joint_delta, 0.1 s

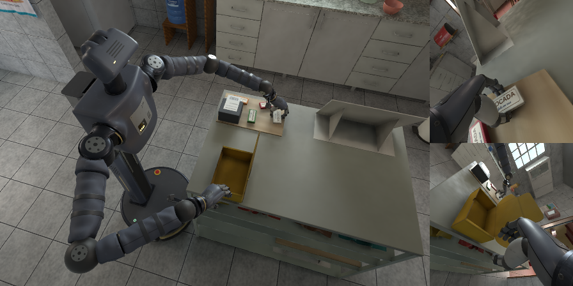R joints 75 71 -85 117 98 -30 -46, 504 -187 1034, 40 14 -90, 20 95 24, 39, tips 15 20 124, 21 74 125, 4 74 125, -13 75 121, -27 77 109. L joints 59 50 -67 60 58 -45 26, 679 448 893, 0 0 -100, -98 -19 0, 40, tips 15 -17 124, 24 -72 126, 7 -73 125, -10 -40 59, -21 -39 54. Torso joints 760. Base. Camera 586 -565 2002, -15 54 -83, 96 28 1

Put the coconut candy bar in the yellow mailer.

R500501500501500500500501t500501500i500500500m500500500r500499500l500500500 L505509503516500487504485t501487498i499507499m500506499r500499499l500499498 B500500500
